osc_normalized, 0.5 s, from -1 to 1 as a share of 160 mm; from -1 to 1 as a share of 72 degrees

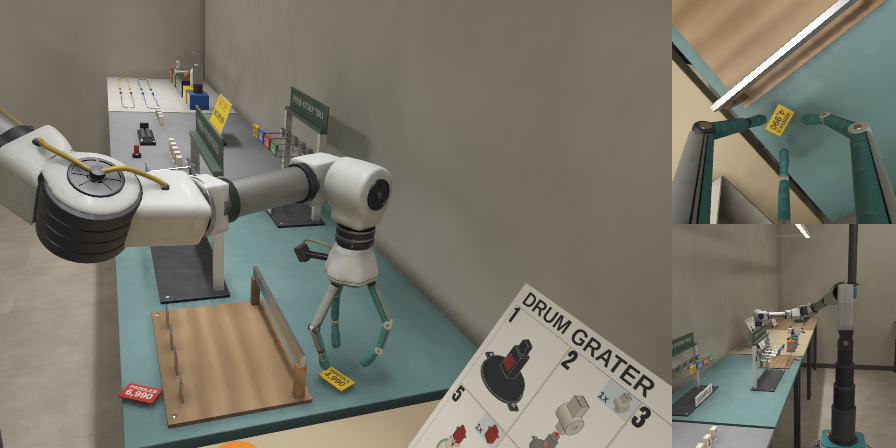R 658 -354 51, 0 0 -100, 92 39 0, 61, tips 0 -37 199, 32 18 199, -32 19 199. Base. Camera 321 -1056 589, 37 85 -37, 93 -36 9

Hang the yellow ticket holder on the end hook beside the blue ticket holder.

[0.004, -0.005, -0.192, 0.004, 0.001, 0.006, 0.30, 0.000, 0.000, 0.000, 0.000, 0.000, 0.000, 0.000, 0.000, 0.000, 0.000, 0.000, 0.000]
